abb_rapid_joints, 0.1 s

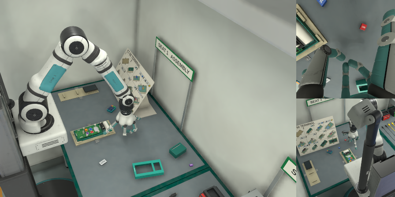R joints 7 29 123 0 28 77, 490 -51 59, 0 0 -100, 10 -99 0, 13, tips 0 -15 132, 113 -36 129, 9 11 132, -8 12 133, -111 -36 131. Torso joints 697. Base. Camera 37 -996 1182, 40 66 -64, 88 -47 7
MoveAbsJ [6.9,29.2,122.8,0.1,27.8,77.2], vmax, fine, tool0;
g_MoveTo 13.1;
Set_thumb [0.0,-14.8,132.3];
Set_index [112.6,-36.4,129.2];
Set_middle [8.7,11.3,132.3];
Set_ring [-8.4,11.9,132.8];
Set_little [-111.3,-36.0,130.7];
Set_torso [697.1];
Set_base [0.0,0.0,0.0];

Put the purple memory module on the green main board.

MoveAbsJ [6.9,29.0,123.0,0.2,27.7,77.2], vmax, fine, tool0;
g_MoveTo 13.2;
Set_thumb [0.0,-14.9,132.2];
Set_index [112.8,-36.2,129.0];
Set_middle [8.7,11.4,132.2];
Set_ring [-8.7,11.4,132.8];
Set_little [-113.1,-36.4,128.9];
Set_base [37.5,27.3,0.0];
